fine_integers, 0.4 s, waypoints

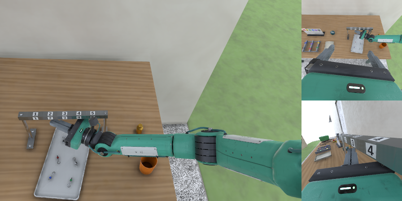R 775 -243 119, 97 23 9, 23 -97 1, 1. L 566 87 459, 49 -60 -63, -83 -54 -14, 110. Camera 327 65 902, 21 -61 -77, -85 -50 16
77473,-24329,11873,-19990,-2441,-21860,106,56557,8731,45853,22409,-13127,11584,11000

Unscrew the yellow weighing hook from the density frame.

77605,-23992,11894,-22467,3264,-24809,0,56570,8773,45840,22408,-13132,11593,11000
